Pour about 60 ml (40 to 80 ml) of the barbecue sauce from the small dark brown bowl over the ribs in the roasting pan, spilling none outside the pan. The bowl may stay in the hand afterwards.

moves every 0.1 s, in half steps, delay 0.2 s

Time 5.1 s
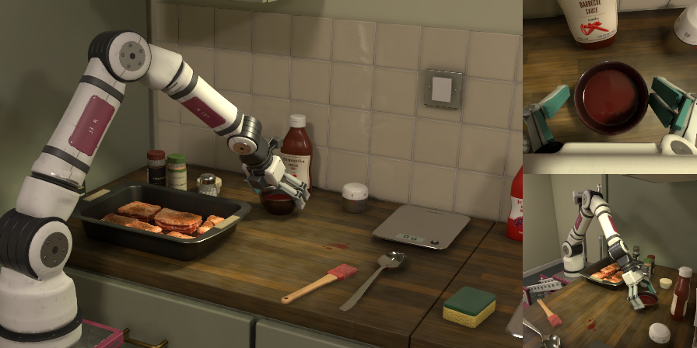C519 R513678741535577553583500445111e431580669

hold
hold
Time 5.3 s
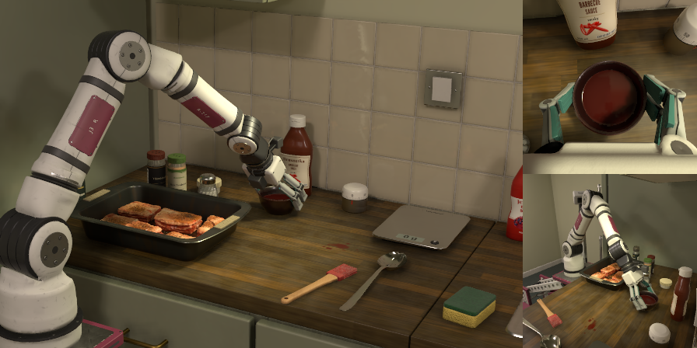C519 R513678741535577553583500445098e431580669

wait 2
R499482498
R498464497501500497500
R494440490501496497500
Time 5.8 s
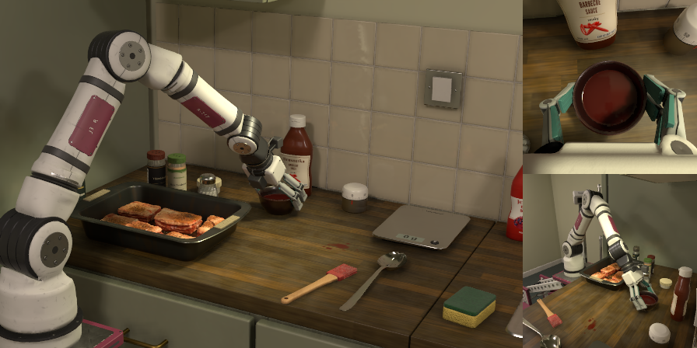C519 R513677741535577553583500445098e431580669

R485426481500492500500
R473424461500482500500
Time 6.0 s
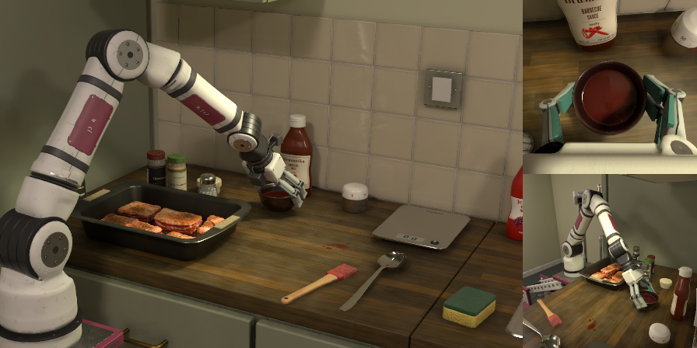C519 R513673741535577554584500445098e428578667

R457432444500472500500
R448446429500470500500
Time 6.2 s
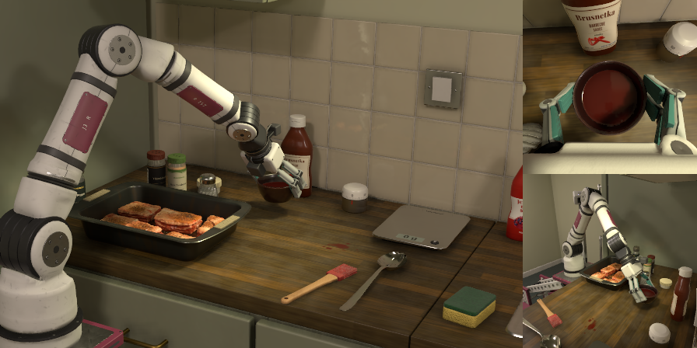C519 R511665739533577555586500449098e425574662

R443462422499470503500
R440474417499472503500
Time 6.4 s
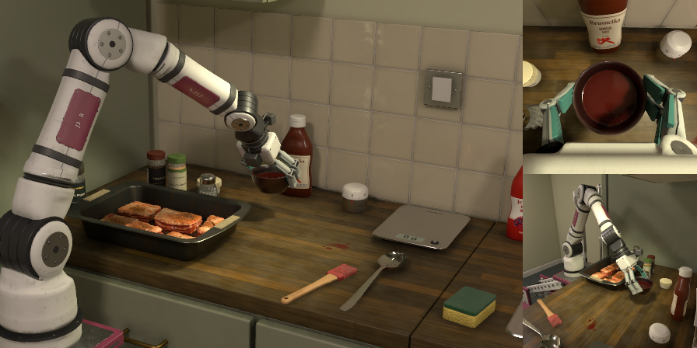C519 R506659732527576558591499459098e422570654

R440480417498474501500
R437486417494476502500
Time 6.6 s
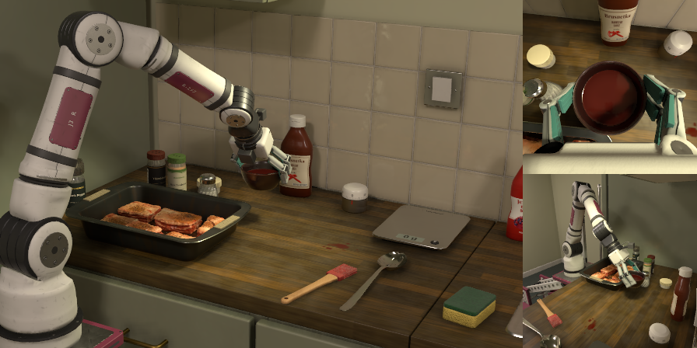C519 R500655723520577561595500469098e419566646

R438490414486478504500
R438496414479480504500
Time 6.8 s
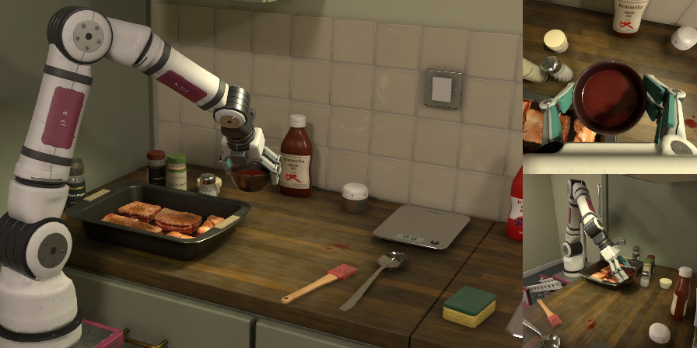C519 R493654714515577562597499478098e414564639

R441498414474480504500
R443498418471480502500
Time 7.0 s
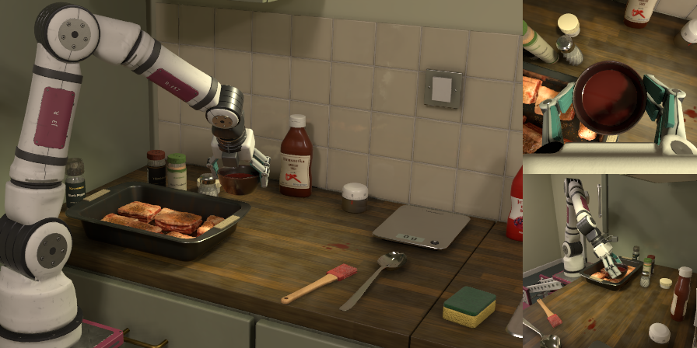C519 R487654705509581558599499486098e410562634

R442500416468480502500
R442502416468480502500
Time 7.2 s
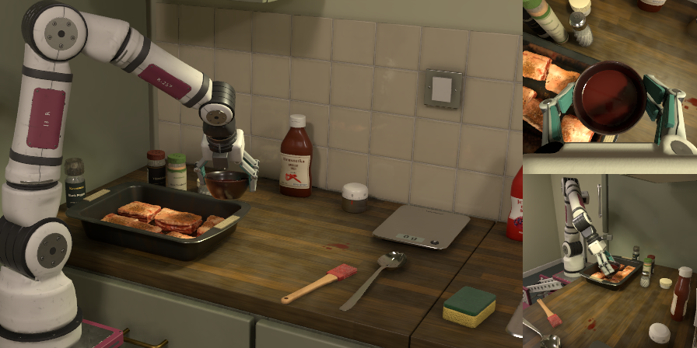C519 R481654696504586550600499493098e406561629

R445502417472482501500
R445502421478484500500
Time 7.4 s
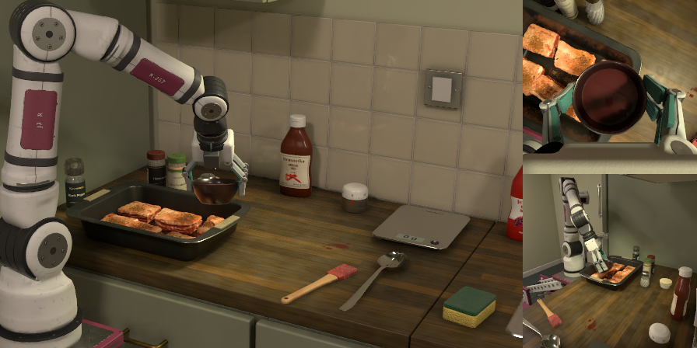C519 R474654687501592540600499500098e402561624

R450502430483486499500
R462502444488490500500
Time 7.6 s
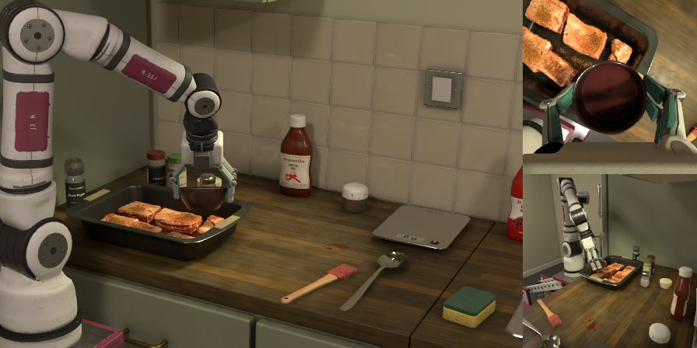C519 R468655678499595531600499507098e398561619

R475502464
R485500481498498501500
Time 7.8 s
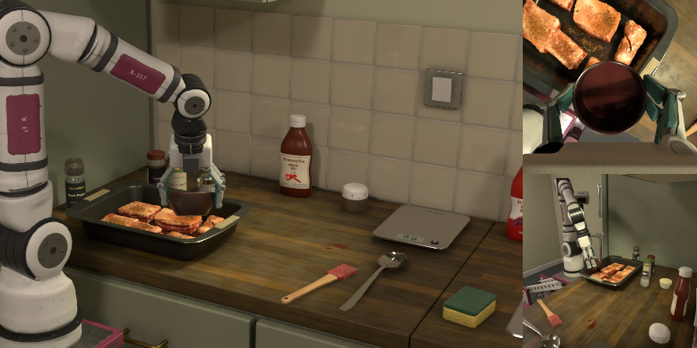C519 R463656671498597526599499511098e394561614

hold
hold
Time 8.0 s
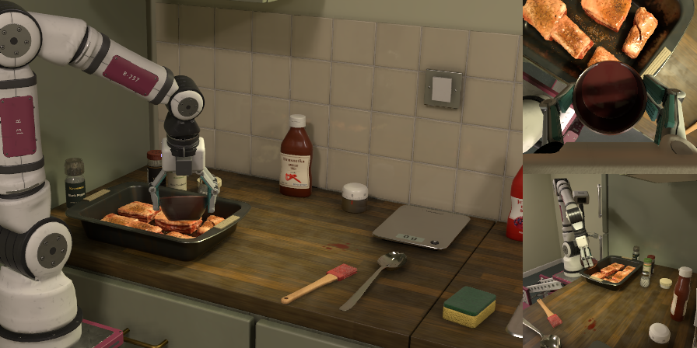C519 R461656668497597525599499512098e393561613

hold
R501494497489500498500
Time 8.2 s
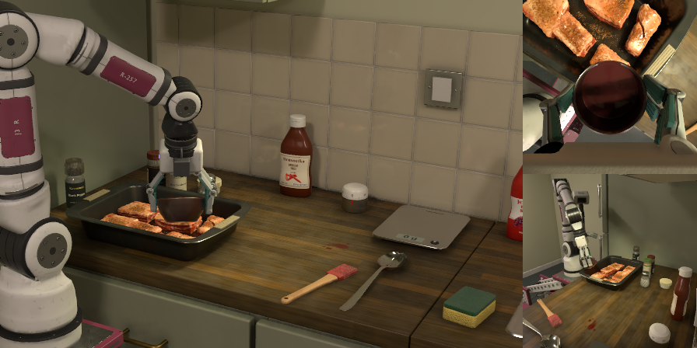C519 R461656667497597525599500513098e393561613

R503490498479500497500
R502492499479500497500
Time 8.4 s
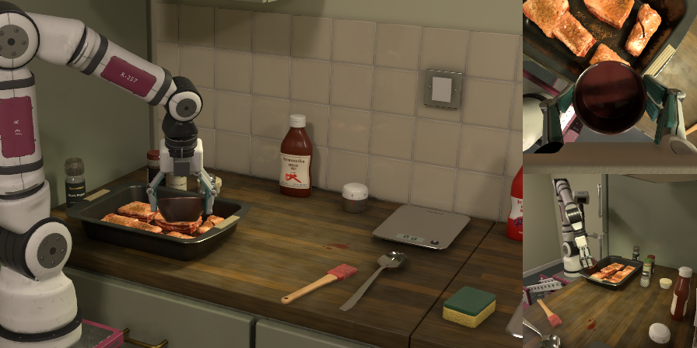C519 R461656667497597524599500513098e393561613

R500494500485500498500
R498494501490500499500
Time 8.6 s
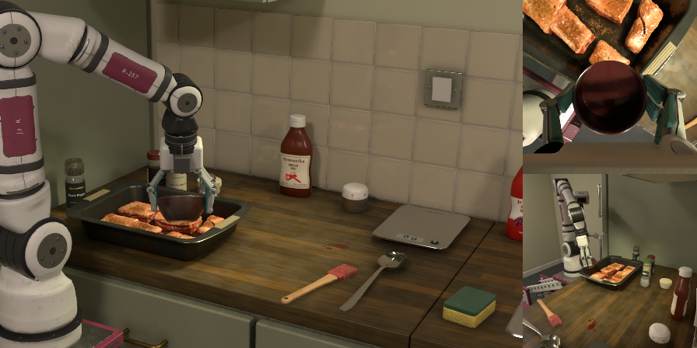C519 R461656668499599515599499513098e394561615

hold
R497496499
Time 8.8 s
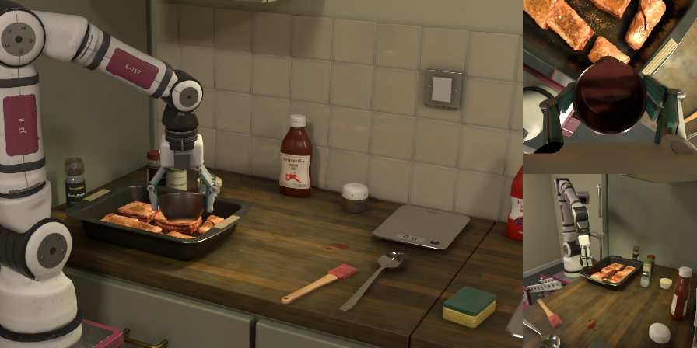C519 R461656668499600510599500513098e395561616

R494496499498500501500
R487496506497500499500
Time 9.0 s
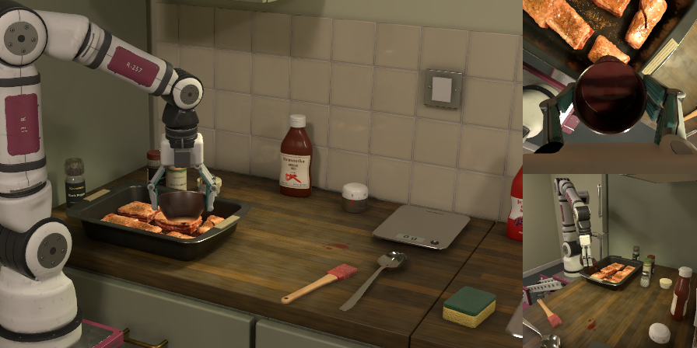C519 R461656668499600509599500513098e395561616

R480496510
R477496512497500499500
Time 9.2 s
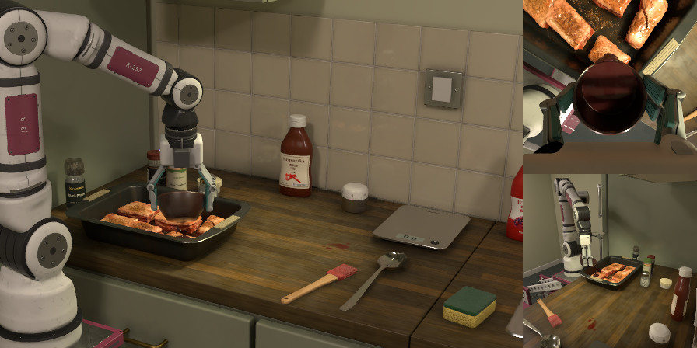C519 R461656668499600508599500513098e395561616

R474496514
R464496521
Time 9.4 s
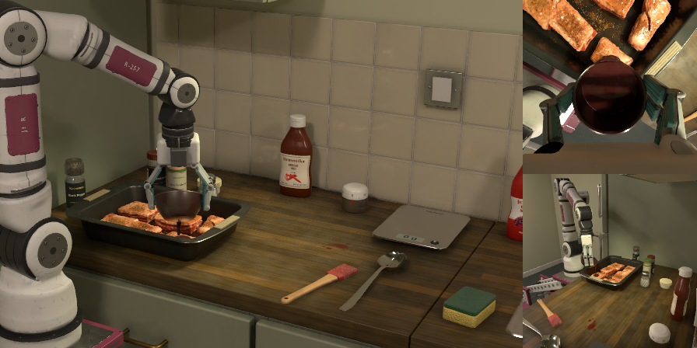C519 R457656670499600507599500513098e394561616

R452494526497500499500
R445494528
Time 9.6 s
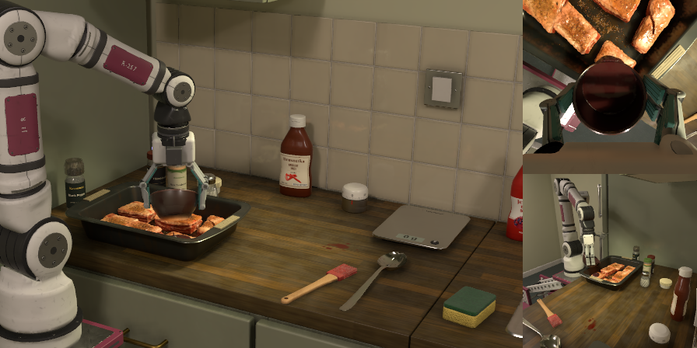C519 R455656672499600506599500513098e393561615

R446496527
R457496522500500500500
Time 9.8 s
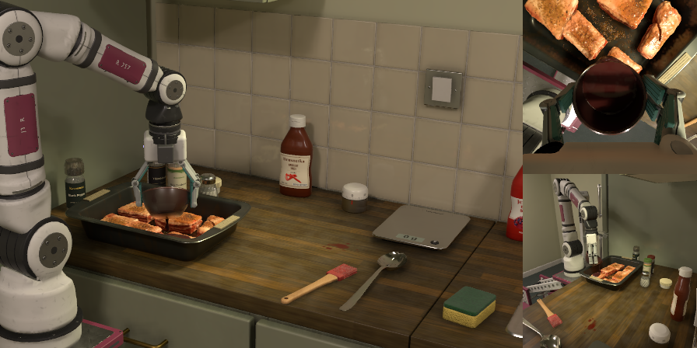C519 R449656675500600505599500513098e392561614

R469496515498500501500
R474496512498500501500
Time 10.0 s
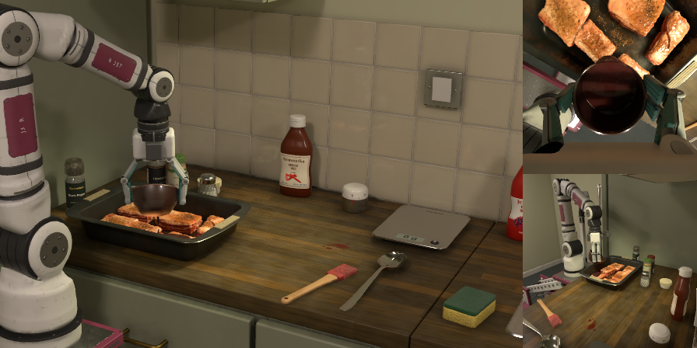C519 R444656678500600505599500513098e391561613

R474496512497500499500
R473494510
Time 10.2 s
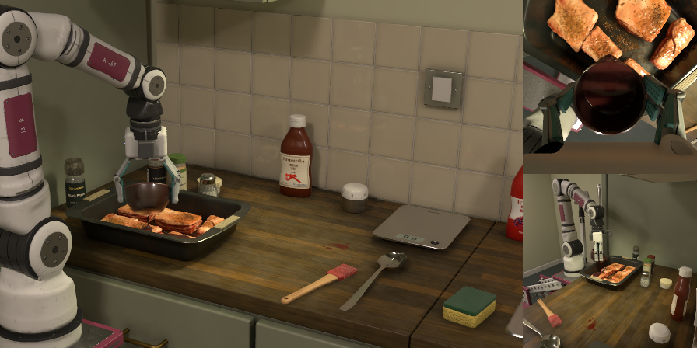C519 R441656679500600504599500513098e391561613

R471494511497500499500
R462496519
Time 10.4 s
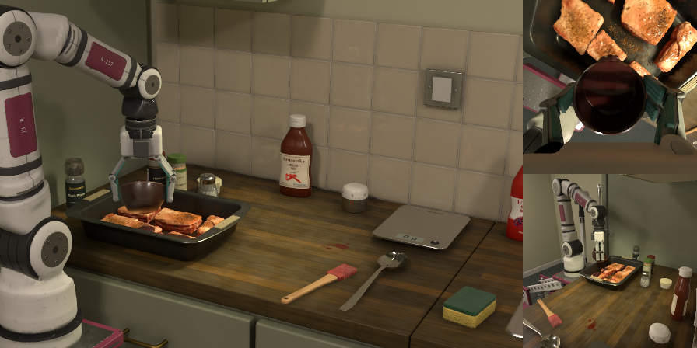C519 R437656681500600503599500513098e390561613

R452496528498500501500
R454496529498498501500
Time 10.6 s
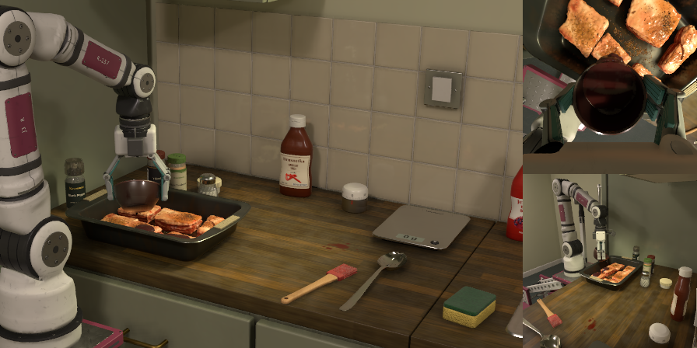C519 R434656683500600502599499512098e390561613

R465496527497500499500
R477496527497500499500
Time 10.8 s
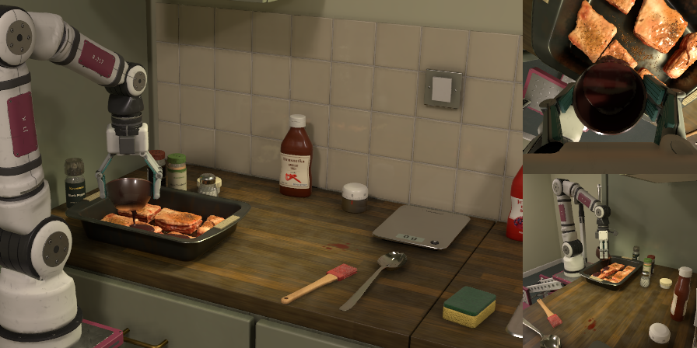C519 R429656686500600501599500513098e390561614

R486496526
R493496526498500501500
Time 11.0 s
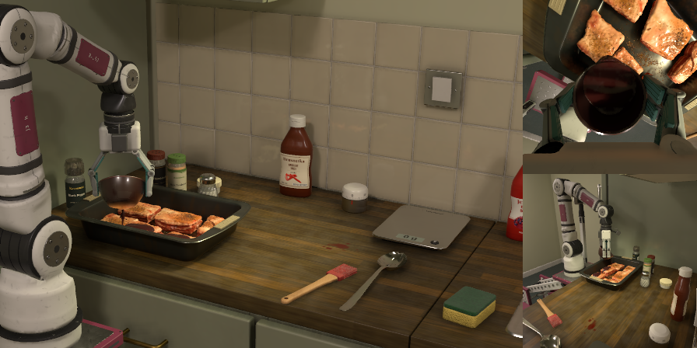C519 R425656689501600500599499513098e391561616

R497494528
R502494537497500499500
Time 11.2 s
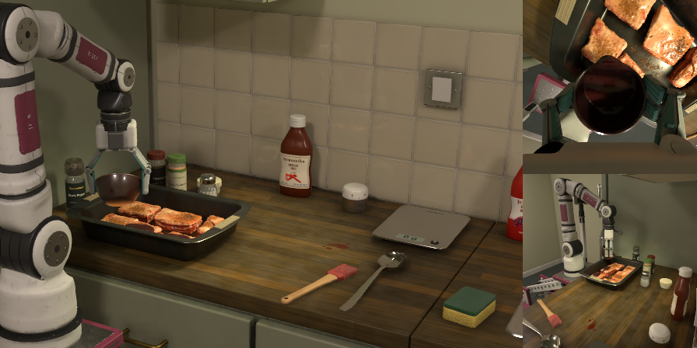C519 R424656692500600499599500513098e393561619

R508496547
R525498565497500499500
